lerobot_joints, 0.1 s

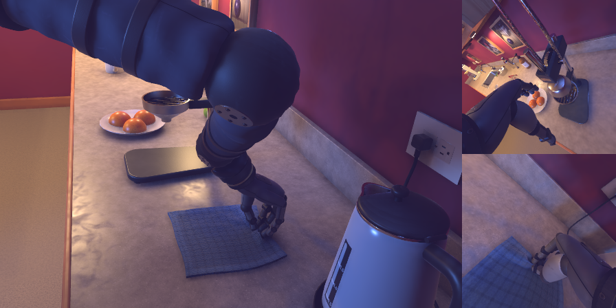R joints 37 72 -81 102 16 -58 110, 431 -457 931, 0 0 -100, 71 -70 0, 0, tips 15 35 124, 21 49 125, 8 49 126, -12 47 121, -27 49 109. L joints 107 5 -97 105 68 -87 101, 470 -87 1268, 0 0 -100, -100 0 0, 96, tips 15 12 123, 21 -106 124, 4 -106 125, -13 -107 122, -28 -104 102. Torso joints 913. Camera -221 -685 1431, 81 38 -45, 45 -89 6
{"right_j1.pos": 36.5, "right_j2.pos": 72.0, "right_j3.pos": -81.1, "right_j4.pos": 102.2, "right_j5.pos": 16.4, "right_j6.pos": -57.8, "right_j7.pos": 109.5, "right_grip.pos": 0, "right_thumb_x.pos": 15.3, "right_thumb_y.pos": 35.3, "right_thumb_z.pos": 123.7, "right_index_x.pos": 21.1, "right_index_y.pos": 48.9, "right_index_z.pos": 125.2, "right_middle_x.pos": 8.1, "right_middle_y.pos": 49.4, "right_middle_z.pos": 126.0, "right_ring_x.pos": -12.5, "right_ring_y.pos": 46.9, "right_ring_z.pos": 121.4, "right_little_x.pos": -27.1, "right_little_y.pos": 49.2, "right_little_z.pos": 109.3, "left_j1.pos": 106.7, "left_j2.pos": 5.1, "left_j3.pos": -96.6, "left_j4.pos": 104.9, "left_j5.pos": 68.2, "left_j6.pos": -87.4, "left_j7.pos": 101.5, "left_grip.pos": 100, "left_thumb_x.pos": 15.1, "left_thumb_y.pos": 12.0, "left_thumb_z.pos": 123.1, "left_index_x.pos": 21.1, "left_index_y.pos": -105.7, "left_index_z.pos": 124.2, "left_middle_x.pos": 4.0, "left_middle_y.pos": -106.2, "left_middle_z.pos": 125.3, "left_ring_x.pos": -12.5, "left_ring_y.pos": -106.9, "left_ring_z.pos": 121.6, "left_little_x.pos": -28.1, "left_little_y.pos": -104.4, "left_little_z.pos": 102.2, "t1.pos": 913.1}

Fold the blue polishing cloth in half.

{"right_j1.pos": 36.5, "right_j2.pos": 74.5, "right_j3.pos": -80.2, "right_j4.pos": 109.2, "right_j5.pos": 16.4, "right_j6.pos": -63.2, "right_j7.pos": 111.4, "right_grip.pos": 0, "right_thumb_x.pos": 19.5, "right_thumb_y.pos": 70.0, "right_thumb_z.pos": 106.6, "right_index_x.pos": 18.6, "right_index_y.pos": 28.0, "right_index_z.pos": 114.2, "right_middle_x.pos": 4.9, "right_middle_y.pos": 37.9, "right_middle_z.pos": 119.9, "right_ring_x.pos": -12.4, "right_ring_y.pos": 47.3, "right_ring_z.pos": 121.1, "right_little_x.pos": -27.1, "right_little_y.pos": 49.6, "right_little_z.pos": 109.3, "left_j1.pos": 106.7, "left_j2.pos": 5.2, "left_j3.pos": -96.6, "left_j4.pos": 105.2, "left_j5.pos": 68.3, "left_j6.pos": -87.5, "left_j7.pos": 101.6, "left_grip.pos": 100, "left_thumb_x.pos": 15.1, "left_thumb_y.pos": 12.0, "left_thumb_z.pos": 123.1, "left_index_x.pos": 21.1, "left_index_y.pos": -105.7, "left_index_z.pos": 124.2, "left_middle_x.pos": 4.0, "left_middle_y.pos": -106.2, "left_middle_z.pos": 125.3, "left_ring_x.pos": -12.5, "left_ring_y.pos": -106.9, "left_ring_z.pos": 121.6, "left_little_x.pos": -28.1, "left_little_y.pos": -104.4, "left_little_z.pos": 102.2, "t1.pos": 912.9}
